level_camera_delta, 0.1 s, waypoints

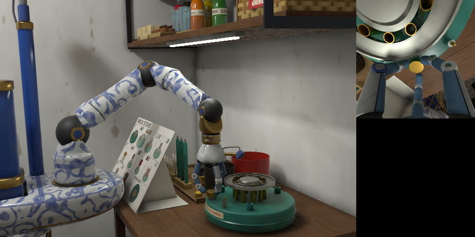R 95 405 1227, 0 100 0, -72 0 -69, 35, tips 0 -24 145, 24 5 145, -18 21 146. Base. Camera 500, 0 14 99, 100 3 0

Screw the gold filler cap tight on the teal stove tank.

R497480514500499500500t500500500i501501500m499500500 B500500500
